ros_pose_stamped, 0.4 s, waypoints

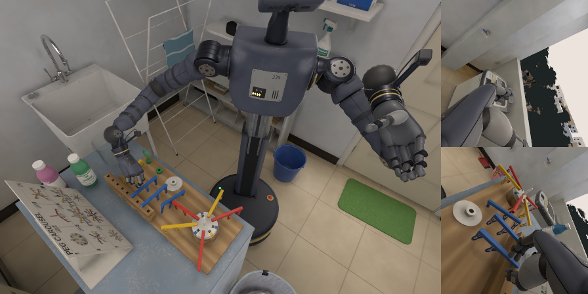R 403 -480 118, 26 -12 -96, 42 91 0, 19, tips 15 30 124, 23 64 125, 7 64 125, -10 41 62, -22 40 56. L 515 247 656, 85 -52 4, -50 -80 34, 96, tips 15 12 123, 21 -106 124, 4 -106 125, -13 -107 122, -28 -104 102. Base. Camera 876 -25 1003, -64 -12 -76, -21 98 2
right_pose: {position: {x: 0.4034, y: -0.4798, z: 0.1177}, orientation: {x: 0.215, y: 0.966, z: -0.032, w: 0.140}}
right_gripper: {position: 0.0191}
right_thumb: {thumb_x: 0.0153, thumb_y: 0.0300, thumb_z: 0.1240}
right_index: {index_x: 0.0232, index_y: 0.0640, index_z: 0.1255}
right_middle: {middle_x: 0.0066, middle_y: 0.0642, middle_z: 0.1251}
right_ring: {ring_x: -0.0097, ring_y: 0.0409, ring_z: 0.0624}
right_little: {little_x: -0.0216, little_y: 0.0397, little_z: 0.0559}
left_pose: {position: {x: 0.5154, y: 0.2475, z: 0.6564}, orientation: {x: 0.690, y: -0.071, z: 0.650, w: 0.309}}
left_gripper: {position: 0.0960}
left_thumb: {thumb_x: 0.0150, thumb_y: 0.0120, thumb_z: 0.1231}
left_index: {index_x: 0.0211, index_y: -0.1056, index_z: 0.1242}
left_middle: {middle_x: 0.0040, middle_y: -0.1062, middle_z: 0.1253}
left_ring: {ring_x: -0.0126, ring_y: -0.1069, ring_z: 0.1215}
left_little: {little_x: -0.0282, little_y: -0.1044, little_z: 0.1022}
base: {forward: 0.0000, left: 0.0000, turn_left: 0.000}

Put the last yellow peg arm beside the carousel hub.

right_pose: {position: {x: 0.3485, y: -0.5561, z: 0.1129}, orientation: {x: 0.225, y: 0.974, z: -0.006, w: -0.019}}
right_gripper: {position: 0.0194}
right_thumb: {thumb_x: 0.0154, thumb_y: 0.0298, thumb_z: 0.1240}
right_index: {index_x: 0.0234, index_y: 0.0633, index_z: 0.1255}
right_middle: {middle_x: 0.0066, middle_y: 0.0639, middle_z: 0.1250}
right_ring: {ring_x: -0.0097, ring_y: 0.0401, ring_z: 0.0662}
right_little: {little_x: -0.0218, little_y: 0.0398, little_z: 0.0587}
left_pose: {position: {x: 0.5155, y: 0.2466, z: 0.6565}, orientation: {x: 0.691, y: -0.071, z: 0.650, w: 0.309}}
base: {forward: 0.0001, left: 0.0000, turn_left: 0.000}
